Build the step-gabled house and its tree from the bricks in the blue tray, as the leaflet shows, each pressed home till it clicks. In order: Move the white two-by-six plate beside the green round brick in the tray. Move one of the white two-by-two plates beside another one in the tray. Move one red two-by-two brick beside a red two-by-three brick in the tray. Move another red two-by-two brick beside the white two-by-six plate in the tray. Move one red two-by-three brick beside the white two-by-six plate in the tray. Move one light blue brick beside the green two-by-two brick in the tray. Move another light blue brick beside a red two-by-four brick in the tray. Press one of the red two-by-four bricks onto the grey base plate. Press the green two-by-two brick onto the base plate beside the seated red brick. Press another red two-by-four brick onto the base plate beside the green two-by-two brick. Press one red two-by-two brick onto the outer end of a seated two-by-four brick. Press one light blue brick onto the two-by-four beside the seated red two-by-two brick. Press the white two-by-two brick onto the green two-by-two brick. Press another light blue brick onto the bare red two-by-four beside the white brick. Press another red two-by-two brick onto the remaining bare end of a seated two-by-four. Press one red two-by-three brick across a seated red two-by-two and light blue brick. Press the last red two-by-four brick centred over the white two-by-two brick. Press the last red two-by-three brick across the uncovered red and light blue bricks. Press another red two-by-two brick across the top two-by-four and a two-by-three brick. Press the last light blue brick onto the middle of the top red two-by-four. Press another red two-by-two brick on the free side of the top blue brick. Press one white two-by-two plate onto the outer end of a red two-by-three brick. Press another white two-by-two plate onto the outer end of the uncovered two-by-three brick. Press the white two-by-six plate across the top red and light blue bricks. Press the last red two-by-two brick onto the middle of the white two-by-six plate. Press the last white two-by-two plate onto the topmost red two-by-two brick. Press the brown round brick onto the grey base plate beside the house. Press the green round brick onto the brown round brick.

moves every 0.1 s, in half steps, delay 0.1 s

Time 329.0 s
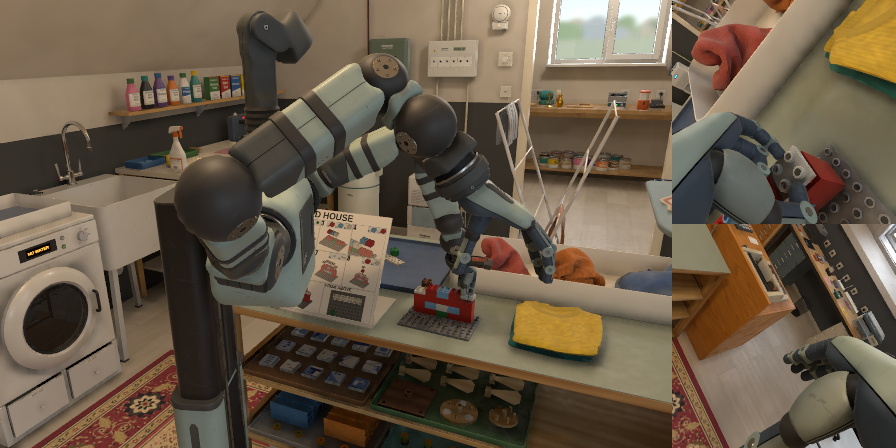C518 R549567399499600500599501489081t513490603i518589604m503590605r489590602e468539384 L584657564502599488454490412017t514481591i514442591m505462554r492465548e539547539

L496506502498498503500
L496508502
L498510503
hold
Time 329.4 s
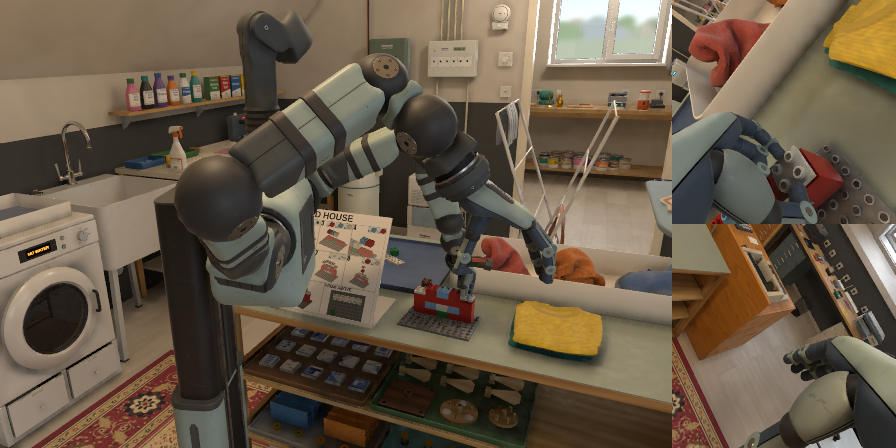C518 R549567399499600500599501489081t513490603i518589604m503590605r489590602e468539384 L583659564501599487455489411017t514481591i514442591m505462554r492465548e540548539

hold
hold
L497510500t501493498i501509497m500501501
L497516500497498500500t501487496i502514494
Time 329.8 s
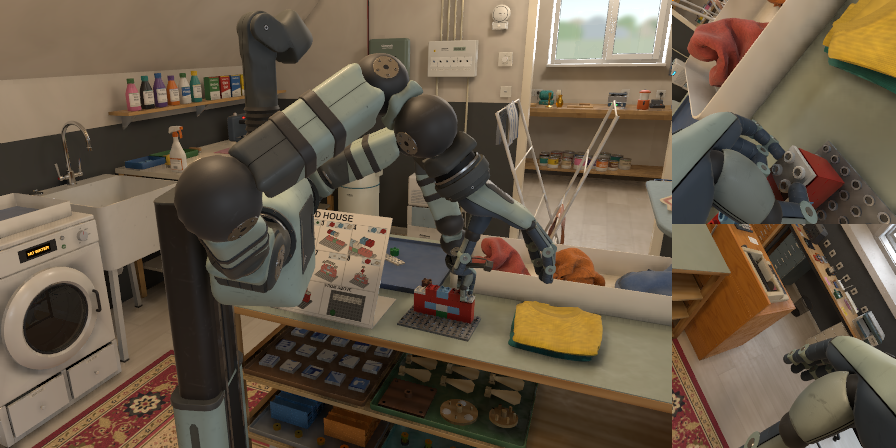C518 R549567399499600500599501489081t513490603i518589604m503590605r489590602e468539384 L583659564501599487455489411017t514481591i514442591m505462554r492465548e540548539

L497518500496500502500t502484494i503517492m501500500
L497522500495500504500m500499499r499499499
L497524500m500499498
L498522499
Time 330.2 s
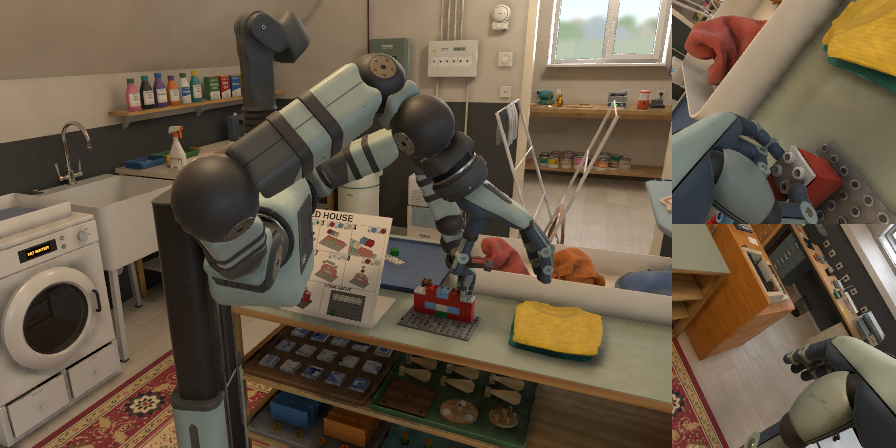C518 R548567399499600500599501489081t513490603i518589604m503590605r489590602e468539384 L583659565500599485455487411017t514482591i514442591m505462554r491464547e541549541

L497516498500500500500
L497508498501500498500
L498508499501500498500
hold
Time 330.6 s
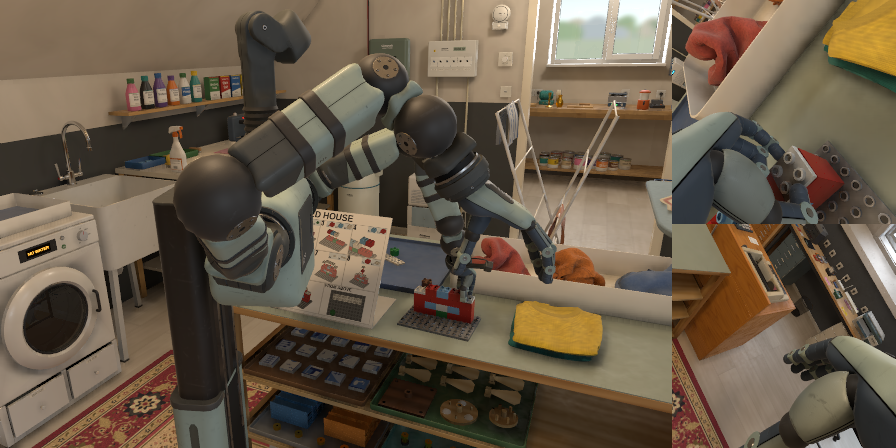C518 R549567399499600500599501489081t513490603i518589604m503590605r489590602e468539384 L583659565501599487455489411017t514482591i514443591m505462553r491464547e540549540

hold
L497506500t500491497i501508497
Lt500501500i500501500
L497504500i500499500
hold
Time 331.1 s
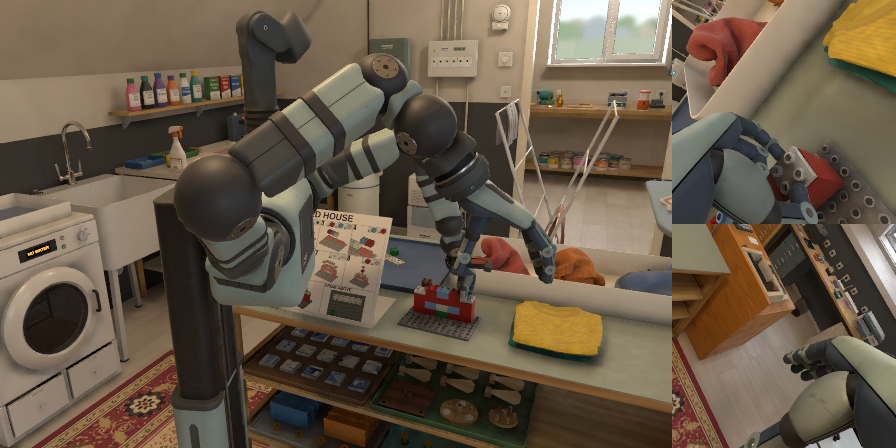C518 R549567399499600500599501489081t513490603i518589604m503590605r489590602e468539384 L584659565501599487455489411018t514483591i514442591m505462553r491464547e540549540

L497502500t500502500i500498500
L497500500
L499490502t499505500i499495500
L497480498503500500500t498506500i499492500m500501504r500501504
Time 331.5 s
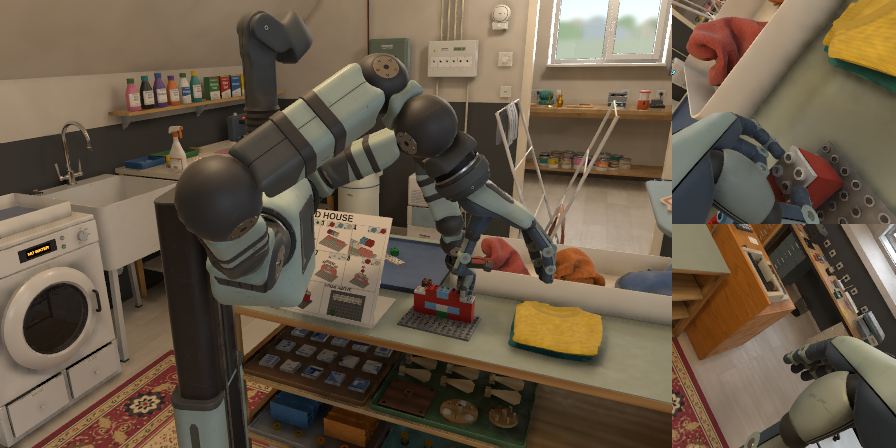C518 R549567399499600500599501489081t513490603i518589604m503590605r489590602e468539384 L583658565501599487455488411022t514485591i514440591m505462553r491464547e540548540

L489478485510502500500t499504499m500500505
L479484470518504498500m500500505r500501504
L481498472518504498500m500500505r501501504
L487510481511502498500i500499500m500501504r501501504e498510472
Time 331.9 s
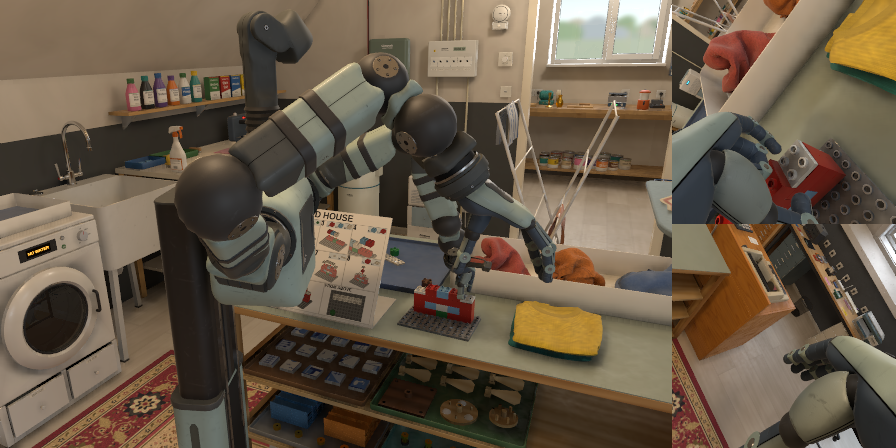C518 R549567399499600500599501489081t513490603i518589604m503590605r489590602e468539384 L580655560502600497453498412029t513489590i513433591m505462559r491465552e537547531

L493518493506502499500m500501503e507512497
L499522502e509512509
L499524504m500500501r500500501e509514509
L499522502e506512502
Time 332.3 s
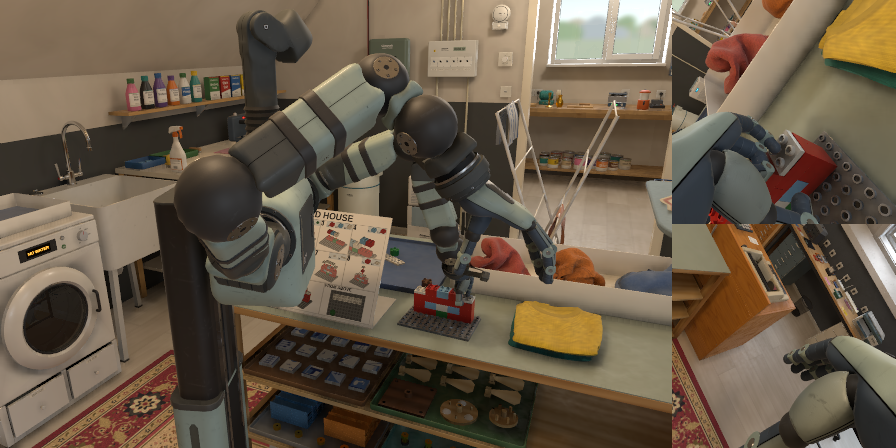C518 R549567399499600500599501489081t513490603i518589604m503590605r489590602e468539384 L580658559503600500453501412028t513489590i513434590m505463562r492466555e539550531

L497524498
L495528496i499498503
L496528499
L496524499i499499504
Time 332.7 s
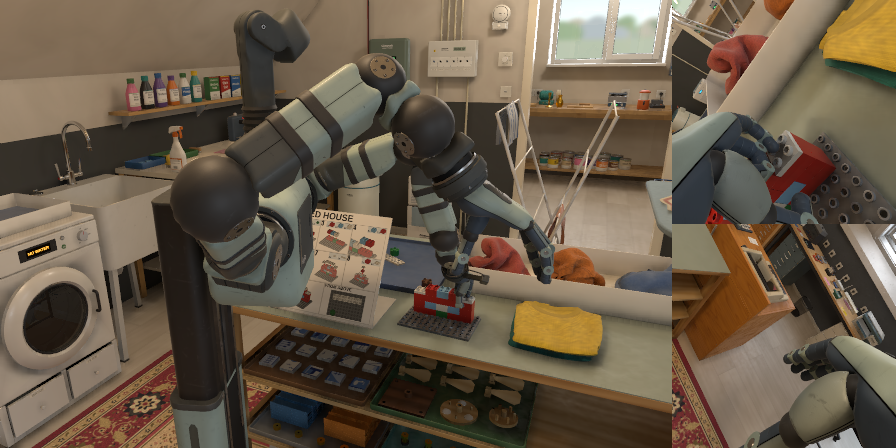C518 R549567399499600500599501489081t513490603i518589604m503590605r489590602e468539384 L580659559504600502453503412028t513489590i513433589m505463562r492466555e539552530

L494504498i499498505
L494484498
L494480501i499499504
L496484502i500500501
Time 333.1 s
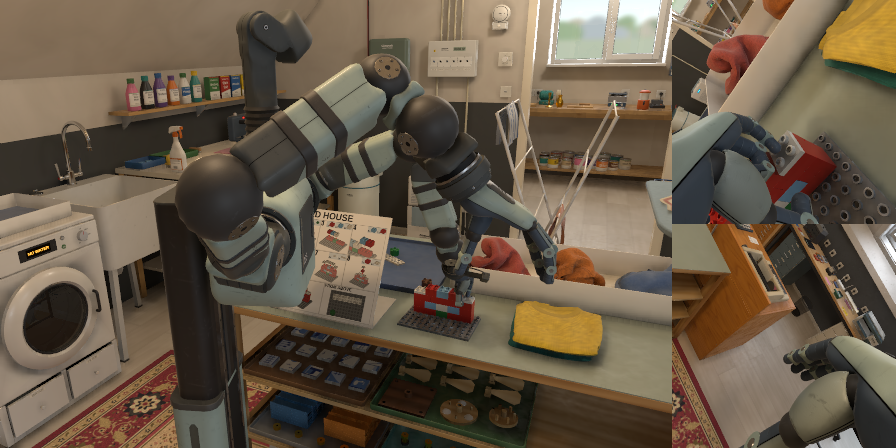C518 R550567399499600500599501489081t513490603i518589604m503590605r489590602e468539384 L580657559502600500452501412029t513489590i512431594m505463562r492466555e538548531

L494492501i500501498
hold
Li500501498
hold
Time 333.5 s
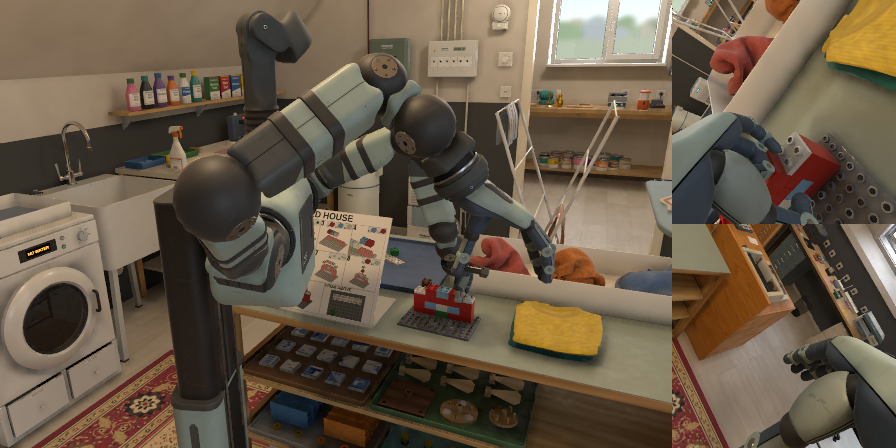C518 R549567399499600500599501489081t513490603i518589604m503590605r489590602e468539384 L580655558502600499452501412029t513489590i513432592m505463562r492466555e537547531

hold
L499502502
L499496502
L499484502
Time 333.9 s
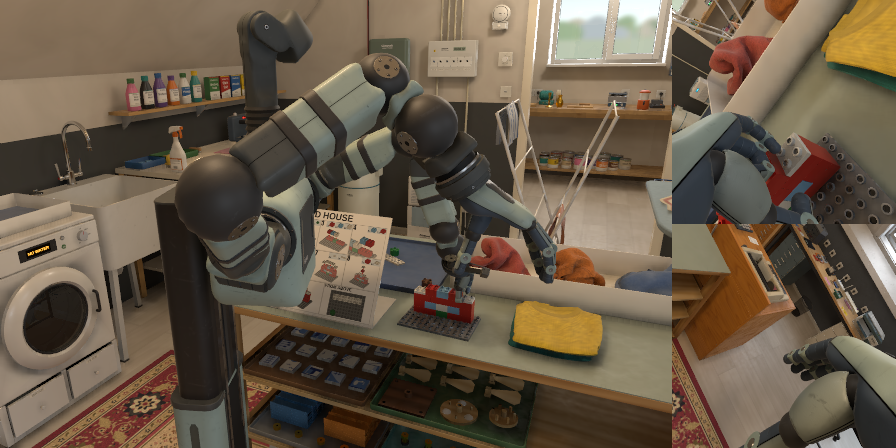C518 R549567399499600500599501489081t513490603i518589604m503590605r489590602e468539384 L580655558502600499453500412029t513489590i513432592m505463562r492466555e537547531

L501470513500502500500
L502456531500506500500
L504454560500508500500
L503462586499510502500
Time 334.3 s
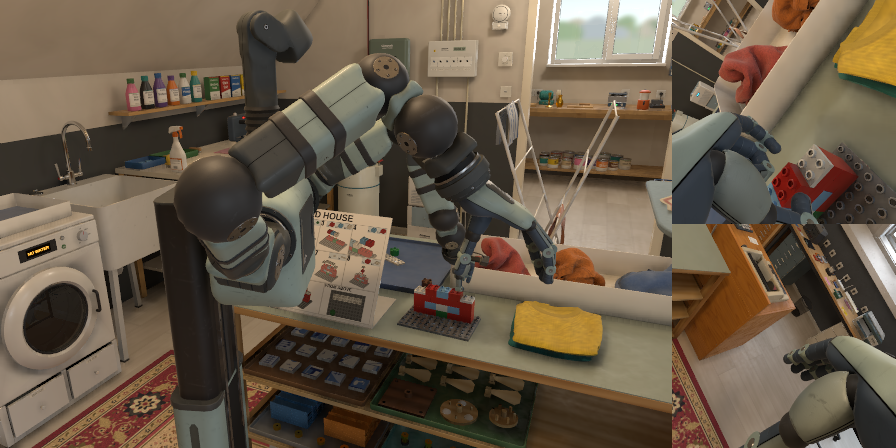C518 R549567399499600500599501489081t513490603i518589604m503590605r489590602e468539384 L581646565502600500449501414029t513489590i513432592m505463562r492466555e534539536

L497474604499512502500
L489486611500512500500
L482494610500510500500
L479498608498510499500
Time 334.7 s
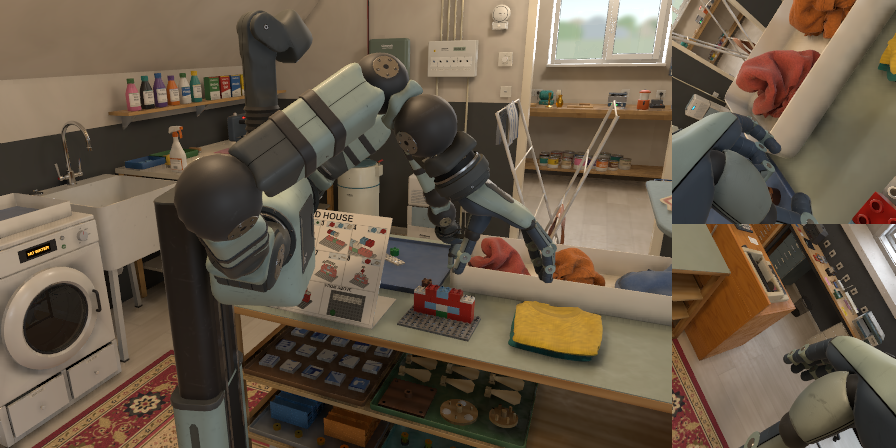C518 R549567399499600500599501489081t513490603i518589604m503590605r489590602e468539384 L579642588501600500442500418029t513489590i513432592m505463562r492466555e533535552

L472500608500512500500
L467502607500512500500
L466502606500510500500
L463502606500510500500
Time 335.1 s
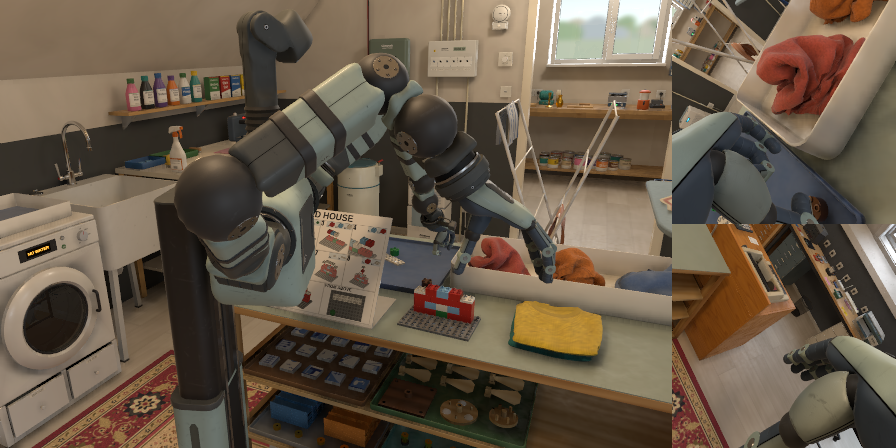C518 R549567399499600500599501489081t513490603i518589604m503590605r489590602e468539384 L573642611501600499436500423029t513489590i513432592m505463562r492466555e529534571

L461502605500512500500
L458504603500512500500
L456506602500512500500
L455508601500512500500
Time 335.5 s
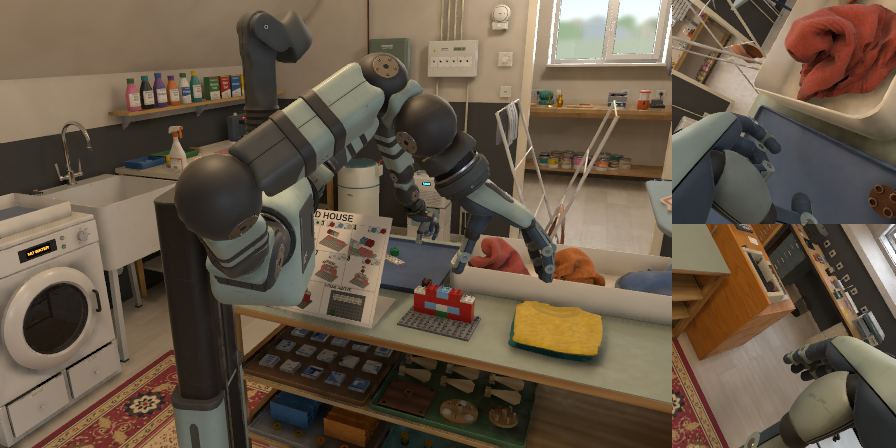C518 R549567400499600500599501489081t513490603i518589604m503590605r489590602e468539384 L564643633500600499429500429029t513489590i513432592m505463562r492466555e522537588

L453512599501512498500
L452518598501512498500
L453526597500510500500
L452534594500510500500
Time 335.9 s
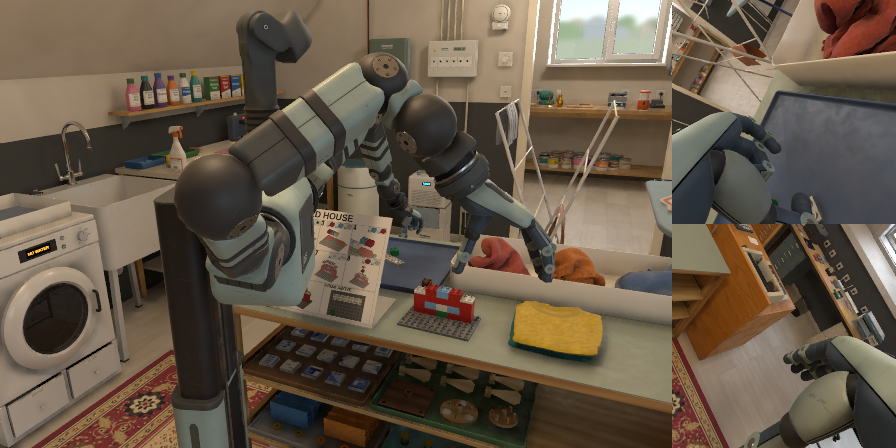C518 R549567400499600500599501489081t513490603i518589604m503590605r489590602e468539384 L555646655500600499424500436029t513489590i513432592m505463562r492466555e514545603

L454546585500512500500
L459558574502510501500
L469562557503508500500
L480560535501508498500
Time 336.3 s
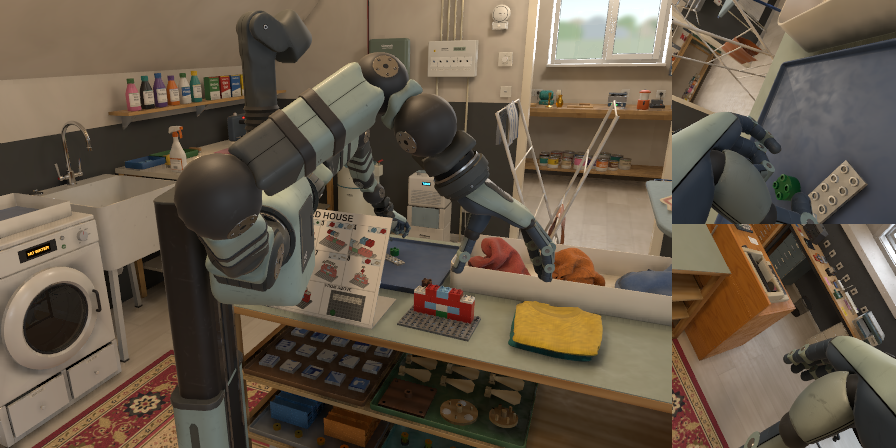C518 R549567400499600500599501489081t513490603i518589604m503590605r489590602e468539384 L546658671500600500419499442029t513489590i513432592m505463562r492466555e507561615

L488550516500506500500
L494538505500504500500
L497522500
L498510499
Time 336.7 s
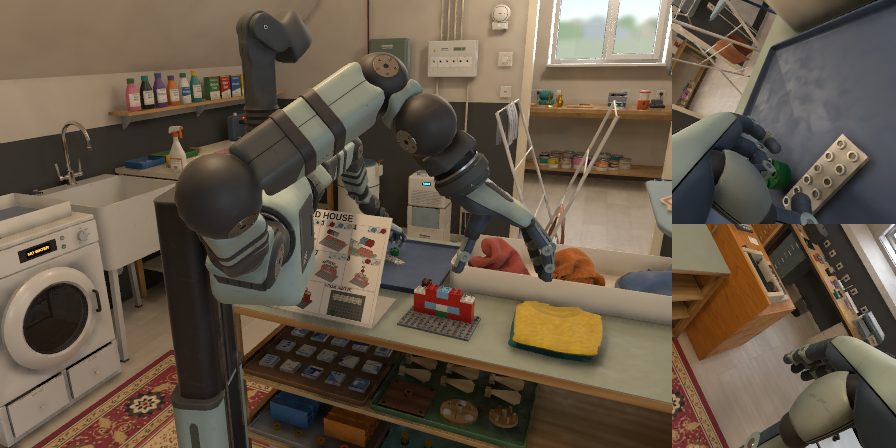C518 R549567400499600500599501489081t513490603i518589604m503590605r489590602e468539384 L545666674499600499417499444029t513489590i513432592m505463562r492466555e504569618

hold
hold
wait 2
L498500496
hold
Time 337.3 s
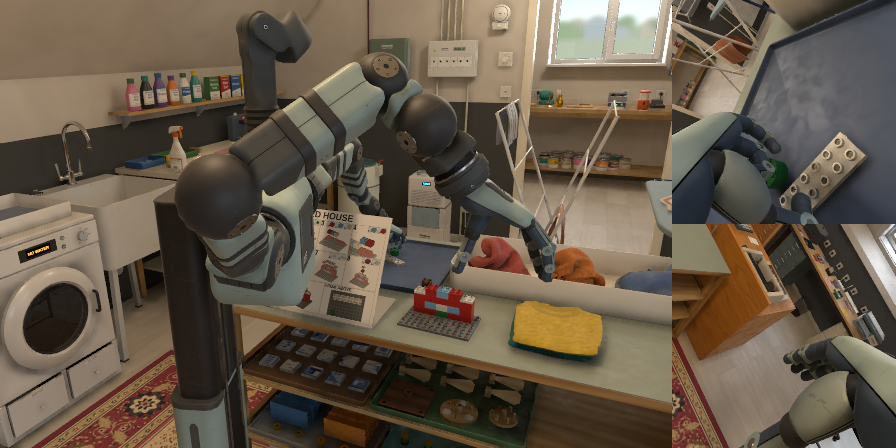C518 R549567400499600500599501489081t513490603i518589604m503590605r489590602e468539384 L545666674500600500417499444029t513489590i513432592m505463562r492466555e504570618

L498500496
hold
hold
hold
L498508499
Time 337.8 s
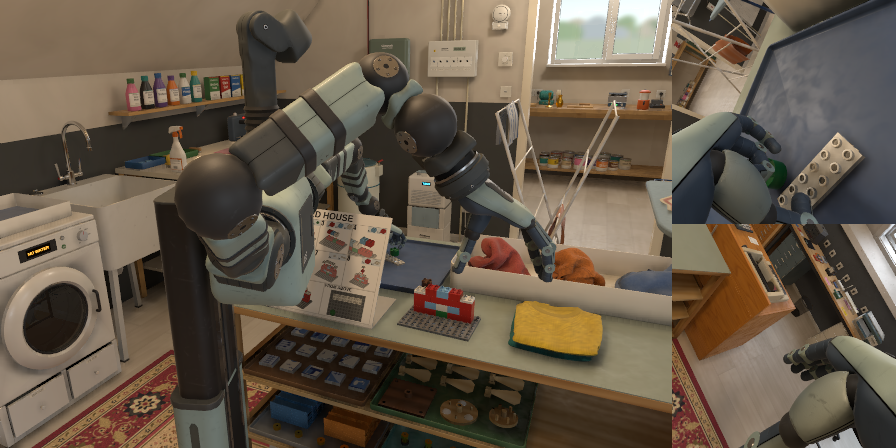C518 R549567400499600500599501489081t513490603i518589604m503590605r489590602e468539384 L545666673500600500417499444029t513489590i513432592m505463562r492466555e504569618

L498516499501500498500
L497526498
L497532498501498498500
L498532499
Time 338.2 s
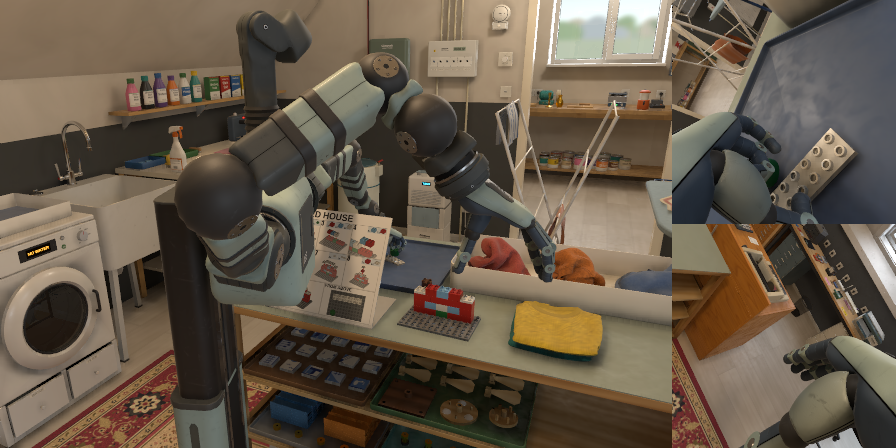C518 R549567400499600500599501489081t513490603i518589604m503590605r489590602e468539384 L545671673500600500417500444029t513489590i513432592m505463562r492466555e503573619

L498528499
L498518499
L498512499
hold
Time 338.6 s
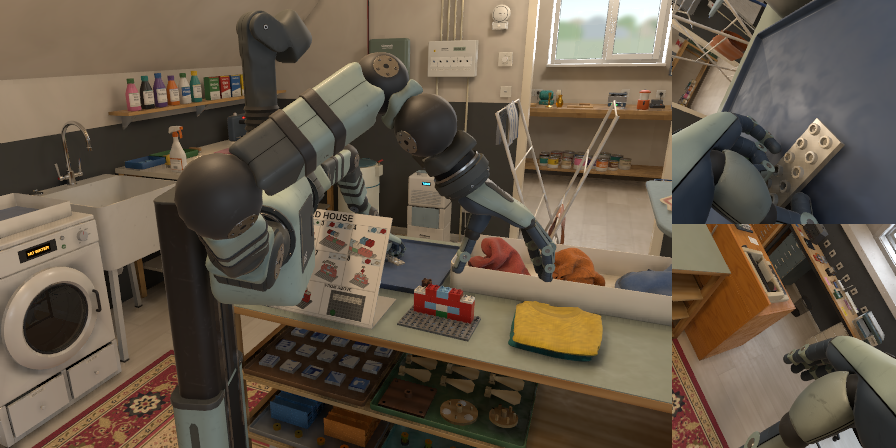C518 R549567400499600500599501489081t513490603i518589604m503590605r489590602e468539384 L545675673500600500417501444028t513489590i513432591m505463562r492466555e501577620

L498504499
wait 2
Lt500497500i500503500
Lt501495500i501505500
hold
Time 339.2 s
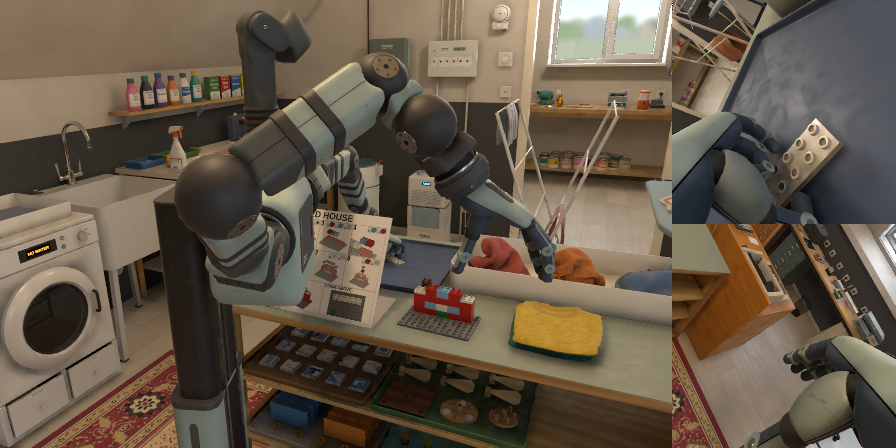C518 R549567400499600500599501489081t513490603i518589604m503590605r489590602e468539384 L545675673501600500417501444027t513488590i513433591m505463562r492466555e501577620

Li501505500
Lt500498500i500505501
hold
Lt500498500i500504501
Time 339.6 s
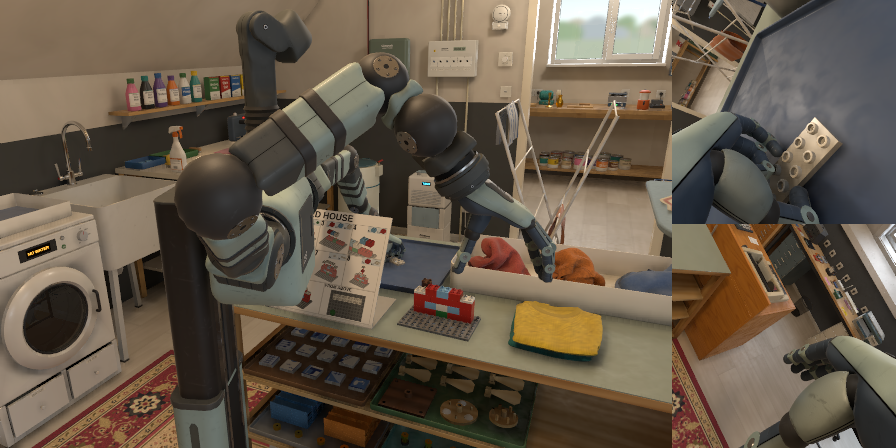C518 R549567400499600500599501489081t513490603i518589604m503590605r489590602e468539384 L545675673501600500417501444020t514484590i514439591m505463562r492466555e501577620

Lt500498500i500505500
Li500501500
Li500502499
Lt500497499i500503499m500500497r500500497
hold
Lt501496499i501505499
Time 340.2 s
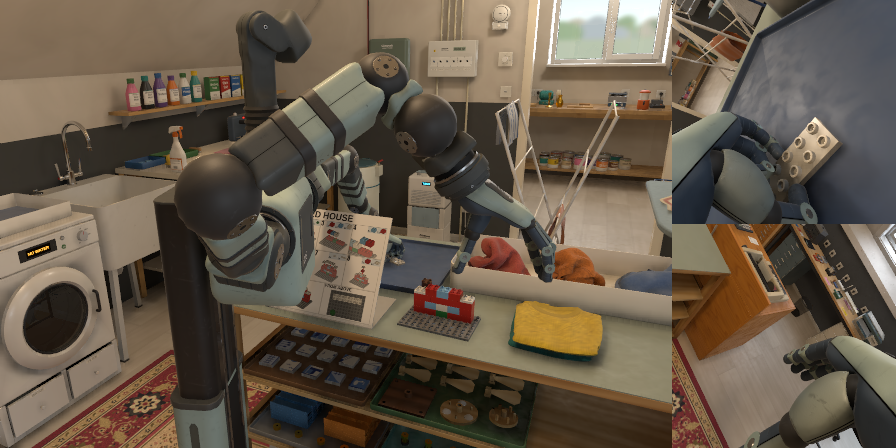C518 R549567400499600500599501489081t513490603i518589604m503590605r489590602e468539384 L545675673501600500417501444017t514482590i514441591m505463560r492466553e501577620

Lm500500497r500500498
Lr500500498
Lt500497499m500500497r500500498
hold
L500502500m500500498r500499498
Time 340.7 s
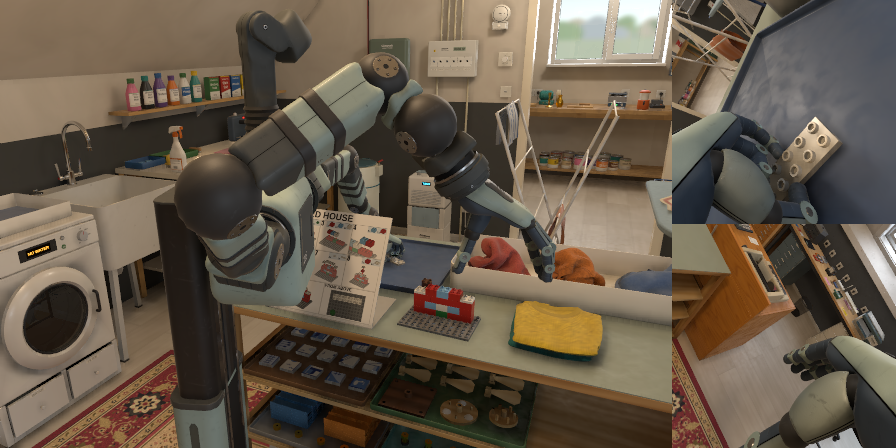C518 R549567400499600500599501489081t513490603i518589604m503590605r489590602e468539384 L545675673500600500417501444016t514481591i514441591m505463556r492466550e501577620

L500496500
L500490500
L501486498
L498480499
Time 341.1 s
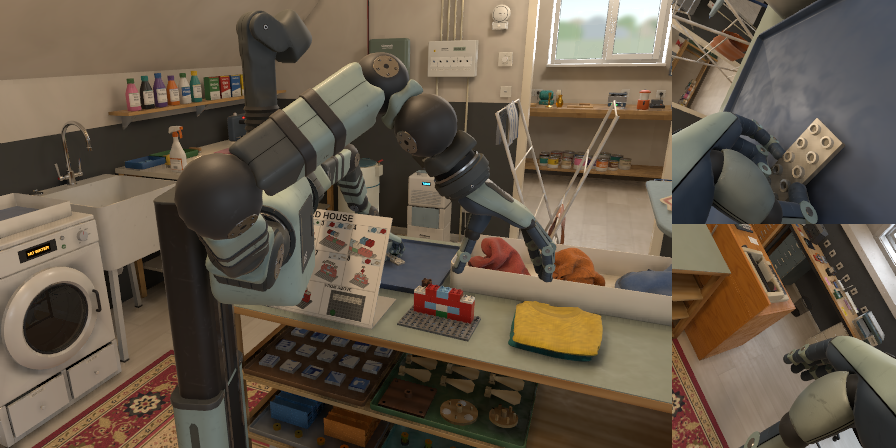C518 R549567400499600500599501489081t513490603i518589604m503590605r489590602e468539384 L545673673500600500417501444016t514481591i514442592m505463555r492465549e502575620

L498476499
L501460498
L504440495500496500500
L513422485500492500500
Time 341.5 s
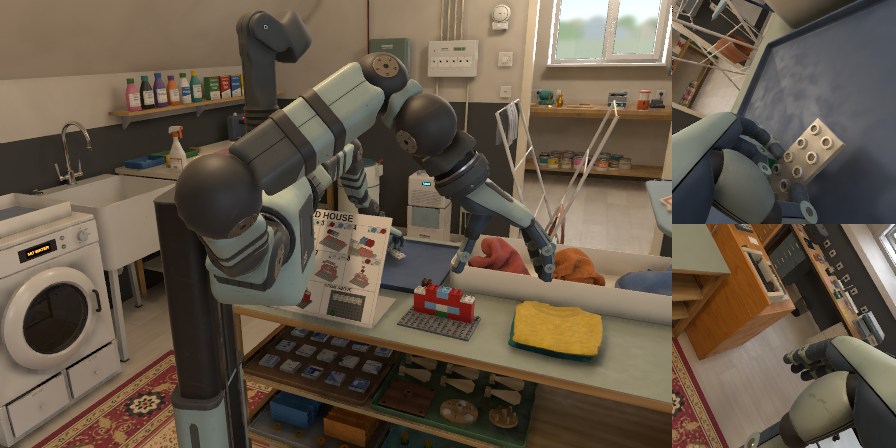C518 R549567400499600500599501489081t513490603i518589604m503590605r489590602e468539384 L545664673500600500418501443016t514481591i514442592m505463555r492465549e505567617

L529414467500490500500
L540418445500488500500
L545434427500486500500
L545452414500486500500
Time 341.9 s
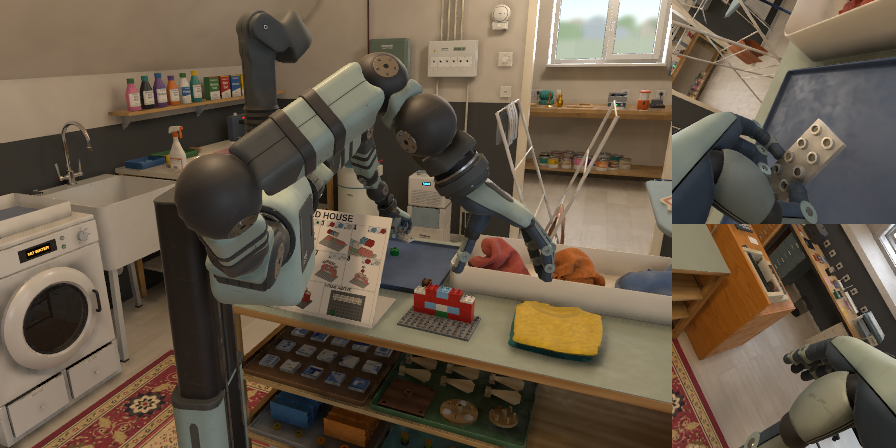C518 R549567400499600500599501489081t513490603i518589604m503590605r489590602e468539384 L553648662501600500423501436016t514481591i514442592m505463555r492465549e513549606

L543464403499488502500
L536474398499488502500
L531480395500488500500
L528486392500488500500
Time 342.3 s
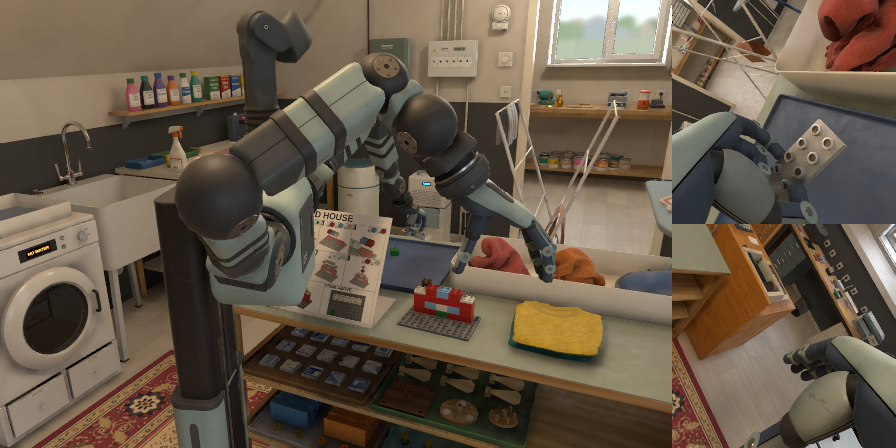C518 R549567400499600500599501489081t513490603i518589604m503590605r489590602e468539384 L562641640501600500430501429016t514481591i514442592m505463555r492465549e520537591

L524490391500486500500
L518496390498486499500
L515498390498488499500
L513500389500488500500
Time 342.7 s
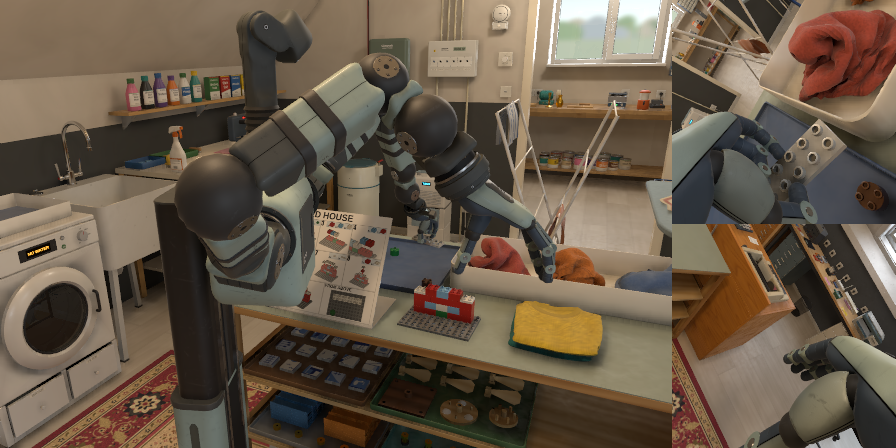C518 R549567399499600500599501489081t513490603i518589604m503590605r489590602e468539384 L566639616502600500437501422016t514481591i514442592m505463555r492465549e526532574

L511502389500486500500
L508504390499486502500
L505508390500488500500
L504516395498488499500
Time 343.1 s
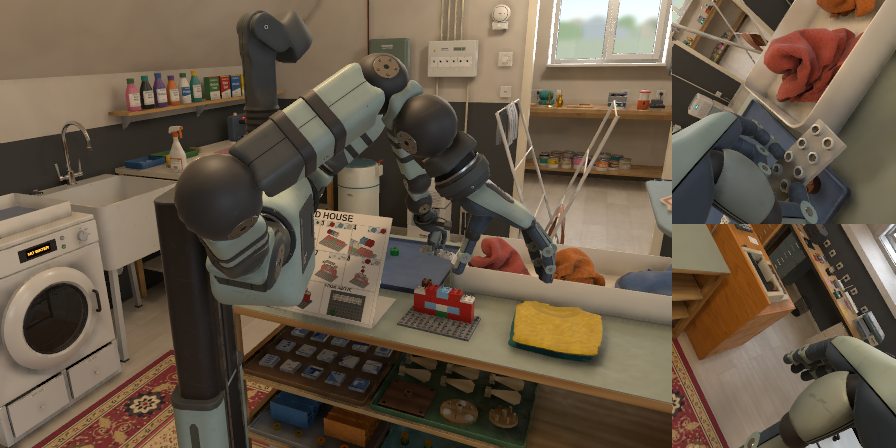C518 R549567399499600500599501489081t513490603i518589604m503590605r489590602e468539384 L569640592501600500445501417016t514481591i514442592m505463555r492465549e530531553

L504524402498488499500
L501534420500488500500
L500544441500490500500
L500542466498494499500
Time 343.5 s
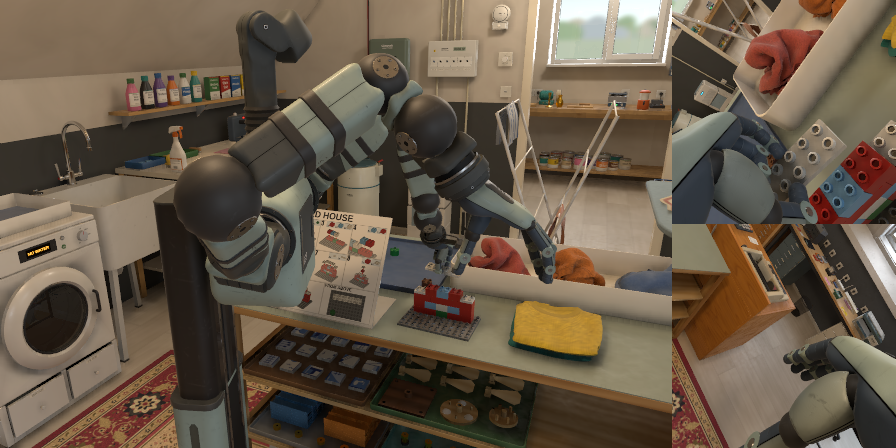C518 R549567399499600500599501489081t513490603i518589604m503590605r489590602e468539384 L569646574502600500452501412016t514481591i514442592m505463555r492465549e533537538

L499534487498496499500
L498522499
L499510502
L497504500
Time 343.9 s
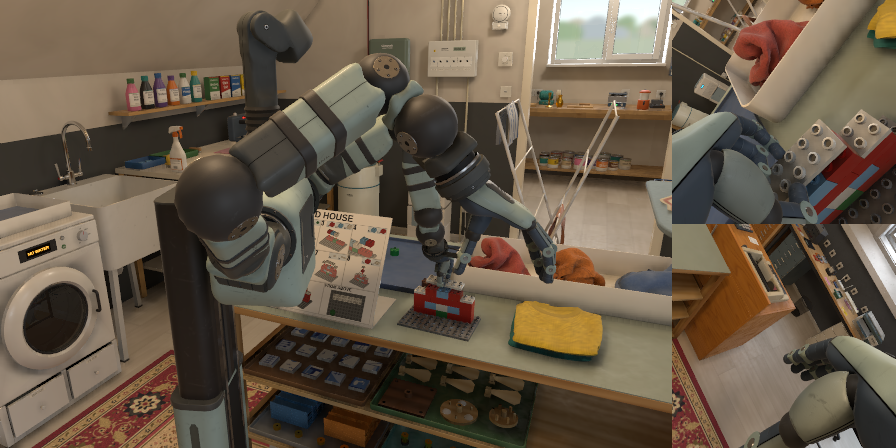C518 R549567399499600500599501489081t513490603i518589604m503590605r489590602e468539384 L570651572502600500454501411016t514481591i514442592m505463555r492465549e535541536

hold
hold
hold
L499502504
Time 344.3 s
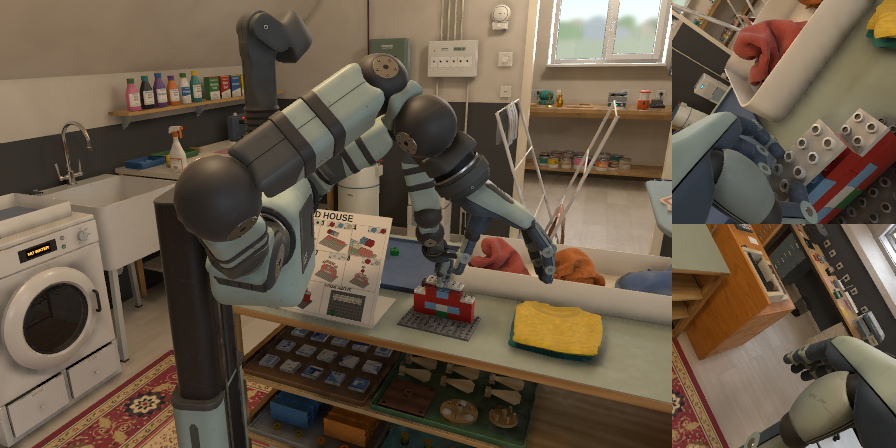C518 R549567399499600500599501489081t513490603i518589604m503590605r489590602e468539384 L569651572502600500453501412016t514481591i514442592m505463555r492465549e535541536

L500502507
L498502506
hold
hold
hold
